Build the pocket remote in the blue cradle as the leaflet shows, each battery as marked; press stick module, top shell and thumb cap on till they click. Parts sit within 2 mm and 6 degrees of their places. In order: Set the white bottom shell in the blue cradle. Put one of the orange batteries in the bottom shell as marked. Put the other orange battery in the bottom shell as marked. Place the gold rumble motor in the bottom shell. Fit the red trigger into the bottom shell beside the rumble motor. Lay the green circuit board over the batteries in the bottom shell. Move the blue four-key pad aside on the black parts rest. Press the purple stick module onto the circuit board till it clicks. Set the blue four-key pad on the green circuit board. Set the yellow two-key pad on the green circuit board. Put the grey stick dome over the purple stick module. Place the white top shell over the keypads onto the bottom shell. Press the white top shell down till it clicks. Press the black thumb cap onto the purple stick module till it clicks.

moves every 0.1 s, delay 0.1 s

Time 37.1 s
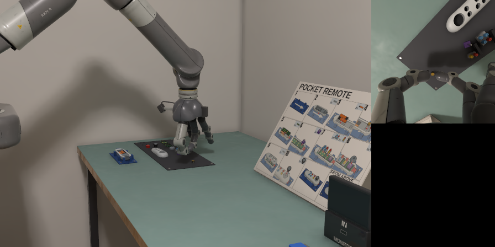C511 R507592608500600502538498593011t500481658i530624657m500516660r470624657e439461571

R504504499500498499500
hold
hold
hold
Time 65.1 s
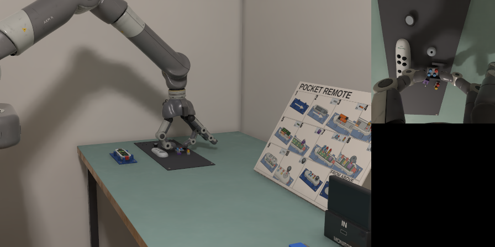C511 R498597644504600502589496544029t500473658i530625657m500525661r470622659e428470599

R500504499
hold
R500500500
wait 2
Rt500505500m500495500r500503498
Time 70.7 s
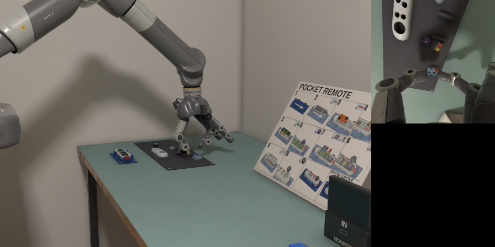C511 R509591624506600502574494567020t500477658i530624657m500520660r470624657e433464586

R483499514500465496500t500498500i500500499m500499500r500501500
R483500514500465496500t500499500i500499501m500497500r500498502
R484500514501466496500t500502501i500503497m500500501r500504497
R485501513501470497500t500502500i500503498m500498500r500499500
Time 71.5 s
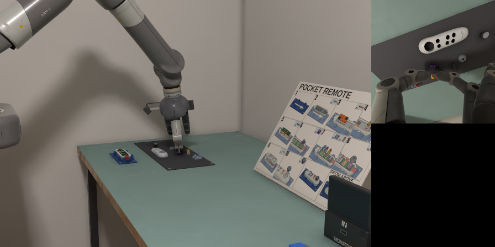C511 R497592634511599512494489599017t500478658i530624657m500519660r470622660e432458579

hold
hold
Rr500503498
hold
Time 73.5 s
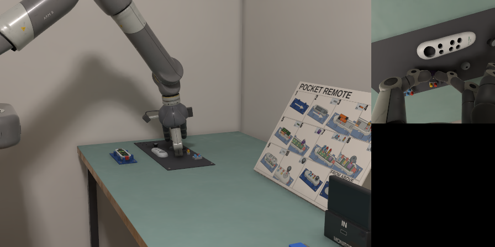C511 R497598635511599512492488599006t500484658i530624658m500513661r470625657e435461580

Rt500500499i500499500m500497498r500498502
Ri500497502m500497497r500494505
Rt500502499i500497503m500496498r500494505
Ri500499500r500495504
Ri500501499r500494504
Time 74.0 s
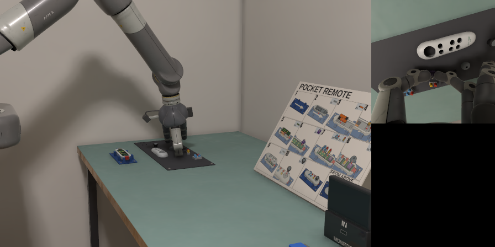C511 R497598635511599512492488599007t500483658i530617664m500513660r470619661e434461580

hold
Rm500496498r500496503
R500495500t500504498m500493496
R500486499t500508496i500501499m500488493r500496503
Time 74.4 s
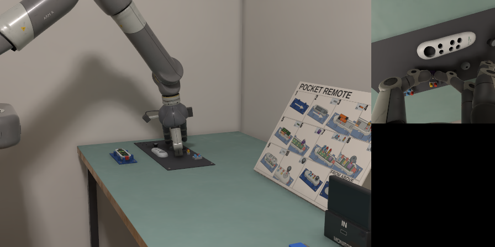C511 R497598635511599512492489599006t500483658i530615665m500513661r470614665e434461580

R492477497499499500500t500510494i500499501m500484490r500492505e487484496
R479472492499496500500i500497502r500492505e479476493
R466475488498494500500i500497502m500483490r500492505
R457484483497492500500i500497502r500492505
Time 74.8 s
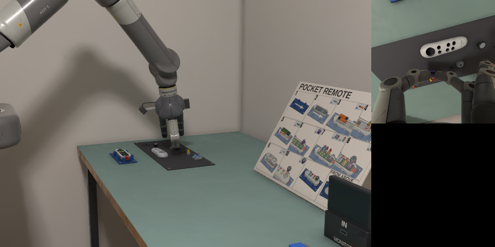C511 R488587631511599512487490599006t500483659i530611668m500513661r470606670e426451576

R452493482496491500500i500495503r500492505
R451497481496491500500r500493504
R452500482497491500500t500511493i500496503
R455503483497491500500i500495503
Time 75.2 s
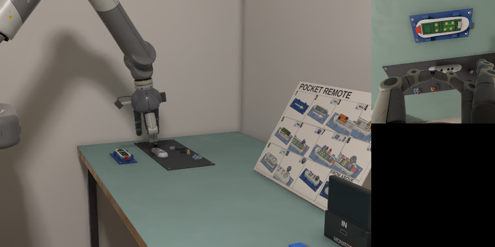C511 R470585624511599509475494597006t500483659i530606671m500512661r470598675e414441572

R462507485497492500500i500497502
R470511489498494501500i500501499
R480513493498497501500i500500499r500499500
R491513496
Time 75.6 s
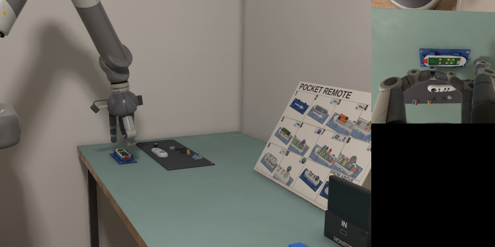C511 R454588618510599507465497593006t500483659i530604672m500513661r470597676e409439572

R497510499i500497502r500499500
Ri500494503r500499500
hold
Ri500498501
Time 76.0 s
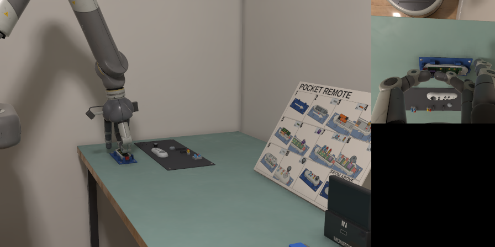C511 R453592617510599506464498593006t500483659i530598675m500513661r470595676e410440574

Ri500498501
hold
R500500500
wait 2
R500502500500499500500
R500504500
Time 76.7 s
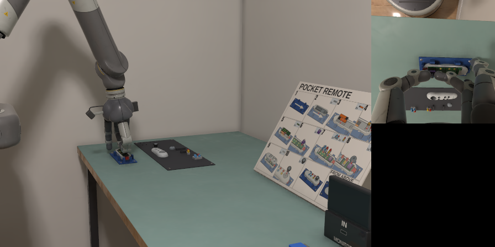C511 R453592618510599506464498593006t500483659i530597676m500513661r470595676e410440574

R500504500
R500504500
R500504500
R500504500
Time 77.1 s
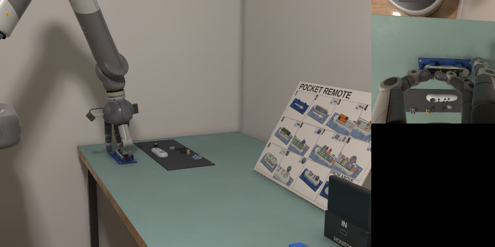C511 R453594618510599506464498593006t500483659i530597676m500513661r470595676e411441575

R500504500
R500506500
R500507500
R500508500i500499500m500484492
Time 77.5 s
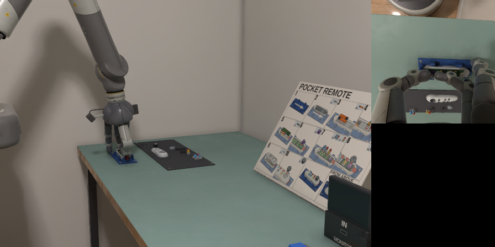C511 R453594618510599506464498593007t500483658i530597676m500513660r470595676e412441575

hold
hold
R499506500t500510495i500499500m500483491
hold
hold
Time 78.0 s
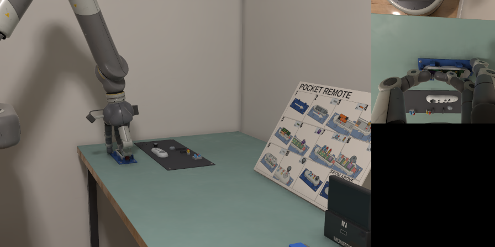C511 R453594618510599506464498593007t500483658i530595676m500513660r470595676e412441576

R499504500t500505498m500491496
R499502500t500501500i500501500m500499500
R499500499t500498500m500501500
R500498499t500497500m500503500
R500495500t500496500m500504500
R500493501t500498500i500508496m500504500r500509496
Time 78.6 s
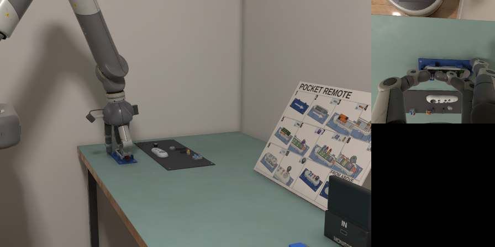C511 R453594617510599506464498593010t500481658i530596676m500514660r470595676e411441575

R500493500i500517491r500517491
R500493499i500522486r500517490
Ri500518487r500516489
R500499500i500510492r500514489
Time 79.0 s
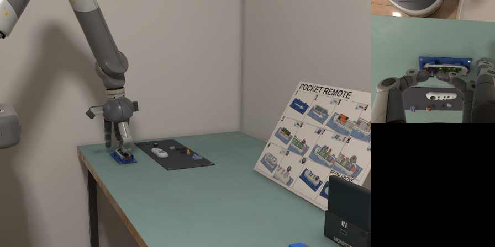C511 R453591618510599506464498593014t500480658i530614666m500517660r470611668e410439573

Ri500508494r500511492
Ri500505496r500507494
hold
hold
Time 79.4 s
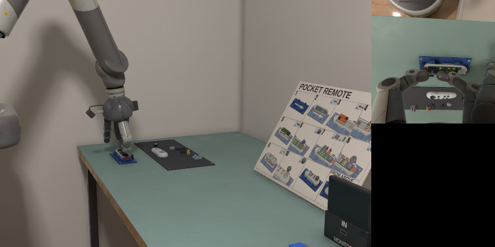C511 R453591618510599506464498593015t500480658i530624658m500517660r470624658e410439573

R507493500t500496500m500505500
R517486501500499501500r500503497
R533488502500499502500m500504500r500503497
R548495502500499503500r500506495
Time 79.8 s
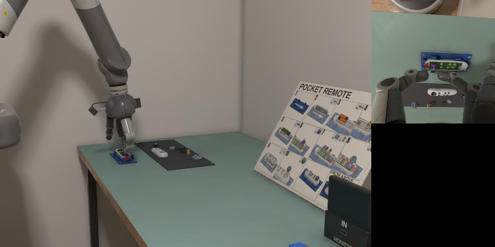C511 R458587618509599506463498593021t500477658i530624657m500521660r470619662e413440570

R556499503499498504500
R557500502499498503500
R557501502500498503500
R556502503500498503500
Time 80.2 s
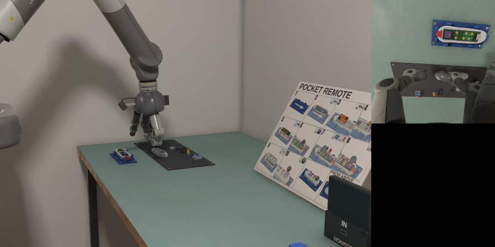C511 R485586619503600505460497592023t500476658i530624657m500522660r470624657e428450569

R555504503499498502500
R550506502499498502500
R541509502500498502500
R532511501
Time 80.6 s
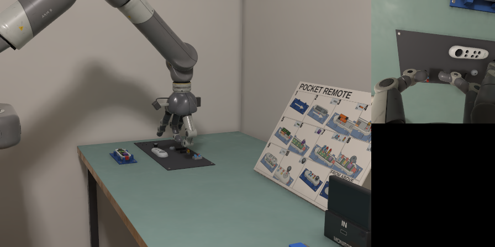C511 R505588620498600504457496590023t500476658i530624657m500522660r470625657e442464570

R519512501500500500500
R507512501
hold
R500502500
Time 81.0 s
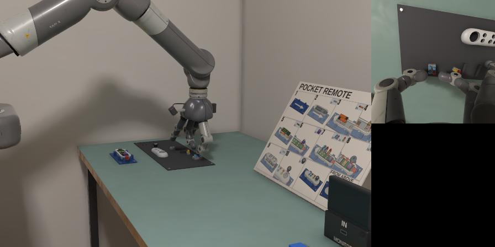C511 R512594621497600503457496590023t500476658i530624657m500522660r470625657e446470572

hold
R500500500
hold
hold
hold
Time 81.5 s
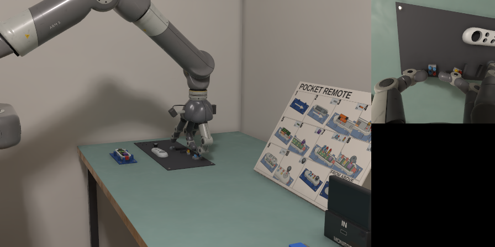C511 R512594621498600504457496590023t500476658i530624657m500522660r470625657e446470572

R500504500
R501507500
R501509500
R500508500
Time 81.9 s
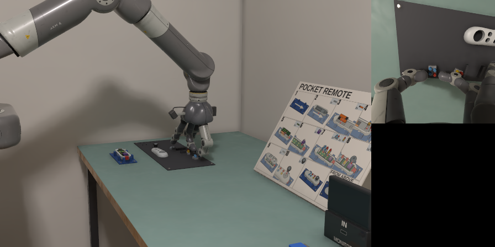C511 R513596621498600504457496590023t500476658i530624657m500522660r470625657e446472572

R500506500
R500503500
hold
R500500500
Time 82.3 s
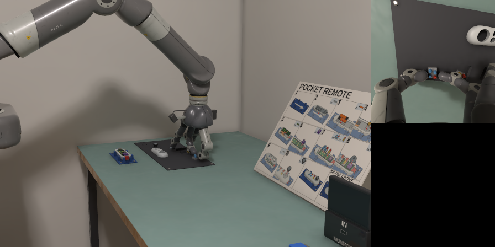C511 R513598621498600504457496590023t500476658i530624657m500522660r470625657e447473572

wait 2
Rt500506500m500495500
hold
Rm500495500
Rt500503500m500495500
Rt500499500m500498500
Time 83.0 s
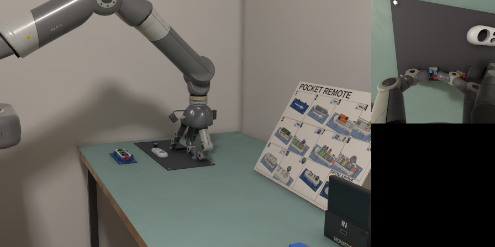C511 R513598621498600504457496590014t500481658i530624657m500518660r470625657e447473572

Rt500499499i500499501m500498498r500499501
R500501500i500497503m500498498r500497503
Rt500502499i500495504m500497499r500495504
Rr500495504
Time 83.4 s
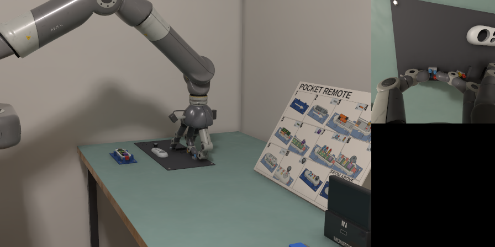C511 R513598621498600504457496590013t500480657i530623659m500516660r470623659e447473572

Ri500497503
Ri500495504r500495504
R500494500500501500500i500495504r500495504
R499485500i500497502
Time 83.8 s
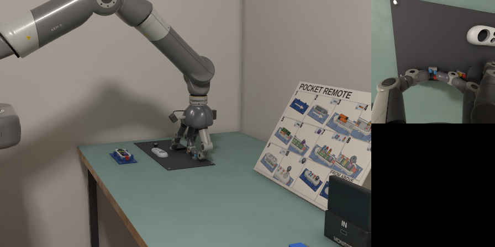C511 R512598621498600504457496590013t500480658i530617663m500516660r470617663e447472572

R491478501500507500500e487482502
R476478503501518501500i500498501
R464482505501527502500
R457488505501532503500
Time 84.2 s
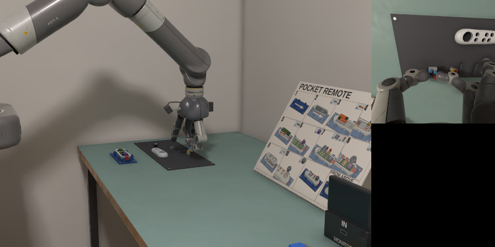C511 R503588622498600505481494598013t500480658i530613666m500516660r470614666e439462573

R455493506502534503500
R454496506502535503500
R454497506502535502500
R454498506502534502500
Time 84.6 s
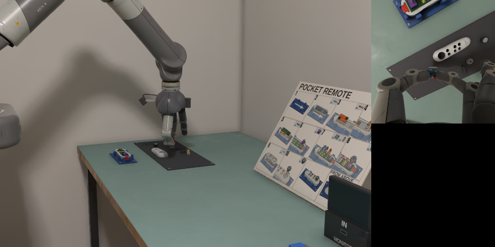C511 R486586624498600509528491596013t500480658i530613666m500516660r470614666e425450575

R454500506503534502500
R454501505503534502500
R456502505502532501500
R460502506502529500500
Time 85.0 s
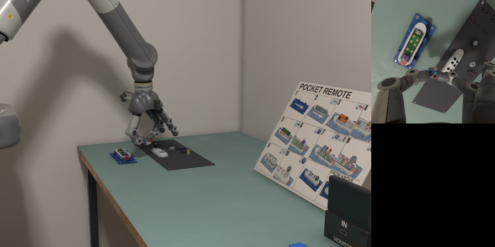C511 R463587627503599514576489564013t500480658i530613666m500516660r470614666e412442578

R466504505502525500500
R472506503502521500500
R480508502501515500500
R489509502500508500500
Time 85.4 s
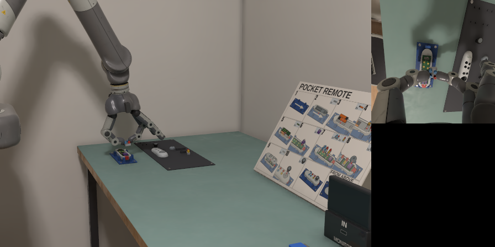C511 R451589629508599515592487537013t500480658i530613666m500516660r470614666e402440582

R496507501500503500500
hold
hold
R499500500500500500500
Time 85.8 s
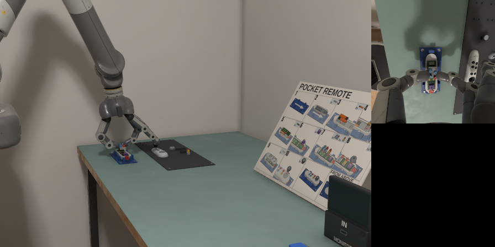C511 R450591629509599514594487533013t500480658i530613666m500516660r470614666e402440583

hold
R500500500
hold
hold
R500503500500499500500
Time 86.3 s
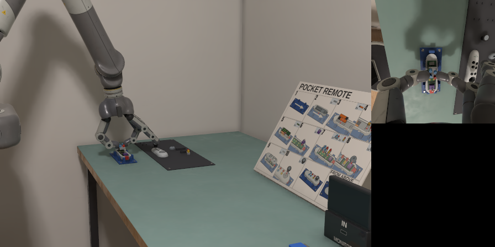C511 R449591629509599514594487533013t500480658i530613666m500516660r470614666e402440583

R500506500
R501506499500499500500
R500503500
R499501499
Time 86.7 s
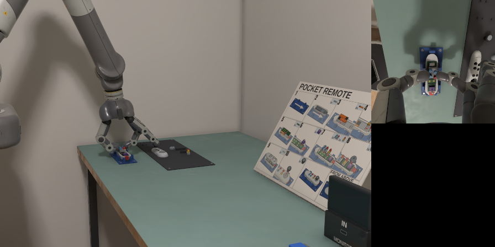C511 R450593629509599514593487534013t500480658i530613666m500516660r470614666e404442584

hold
R499500498
hold
hold
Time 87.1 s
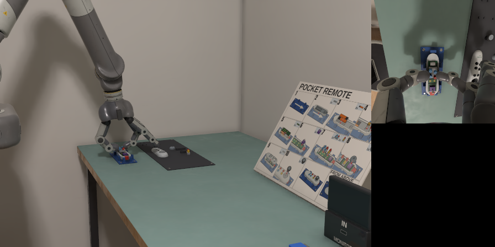C511 R449593628509599514593487534013t500480658i530613666m500516660r470614666e404441583

hold
R500500499
Rt500501500
Rm500499499
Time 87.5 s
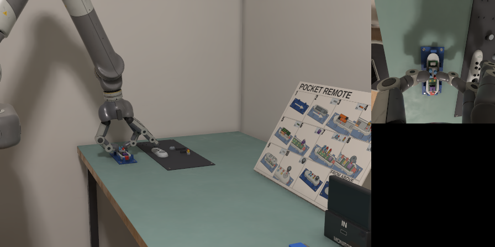C511 R449593628509599514593487534013t500480658i530613666m500516660r470614666e404441583

Rt500499500m500501500
Rt500498500m500502500
Rt500496500m500503500
Ri500501499m500504500r500501500
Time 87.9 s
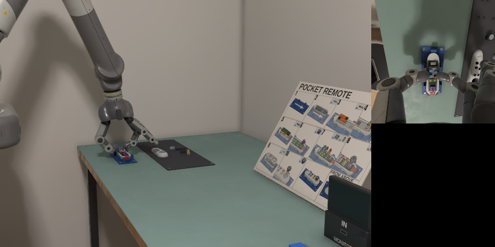C511 R449593628509599514593487534016t500479658i530613666m500518660r470614666e404441583

Ri500504497r500503497
Ri500507495r500506495
Ri500508494r500505496
Ri500507494r500505496
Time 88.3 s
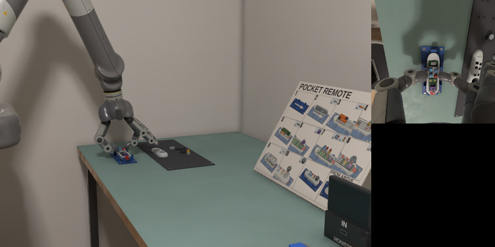C511 R449593628509599514593487534021t500477658i530619662m500521661r470616665e404441583

Ri500505496r500505496
Rr500505495
Ri500502499r500505495
R500499500r500504496
